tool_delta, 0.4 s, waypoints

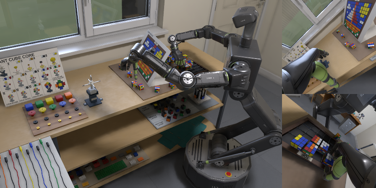R 335 1046 1871, 1 100 0, 51 0 -86, 30, tips 16 16 107, 16 78 108, 6 44 73, -10 40 63, -21 39 58. L -35 814 1362, 0 100 1, 48 1 -88, 96, tips 15 12 123, 21 -106 124, 4 -106 125, -13 -107 122, -28 -104 102. Base. Camera 1086, 2 58 82, 100 -3 0

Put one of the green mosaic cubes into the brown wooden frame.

R488517400500500553501t500500499i500500500m500500501r500500503l500500500 L500500500 B500500500
